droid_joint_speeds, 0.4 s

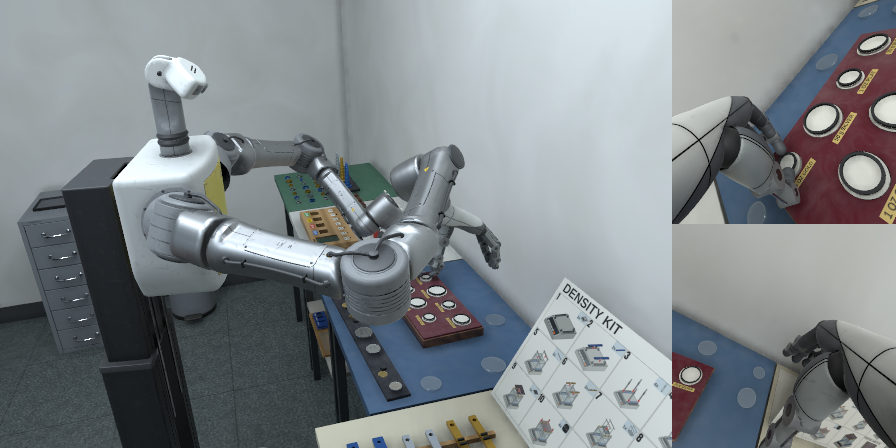R joints 72 50 -52 103 -125 87 -119, 647 -115 274, 0 0 -100, 100 0 0, 104, tips 9 -10 133, 25 112 135, 7 113 135, -11 113 131. L joints 51 63 -82 109 23 -43 73, 644 241 42, 5 -1 -100, -96 27 -5, 9, tips 17 -34 123, 18 -69 124, 7 -48 68, -11 -46 61. Torso joints 776. Base. Camera 335 -1167 851, 4 91 -40, 100 -7 -6

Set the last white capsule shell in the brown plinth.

[0.00, 0.00, 0.00, 0.00, 0.00, 0.00, 0.00, 0.00, 0.000, 0.000, 0.000, 0.000, 0.000, 0.000, 0.000, 0.000, 0.000, 0.000, 0.000, 0.000, -0.01, -0.01, 0.00, -0.02, -0.01, 0.01, 0.00, 1.00, 0.000, 0.000, 0.000, 0.000, 0.000, 0.000, 0.000, 0.000, 0.000, 0.000, 0.000, 0.000, 0.000, 0.000, 0.000, 0.000]
